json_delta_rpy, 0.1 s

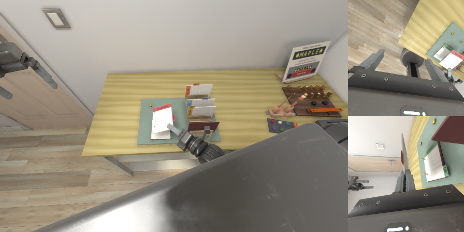R 381 -106 930, 88 44 -17, 0 -36 -93, 3. L 525 277 1161, 0 0 -100, 0 -100 0, 110. Base. Head -20 57. Camera 115 -23 1455, 51 -19 -84, -34 -94 0

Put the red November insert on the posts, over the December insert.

{"right": {"position": {"x": 4.2, "y": 4.0, "z": -12.8}, "rotation": {"roll": 1.8, "pitch": 0.7, "yaw": -0.7}, "grip": 0.00}}
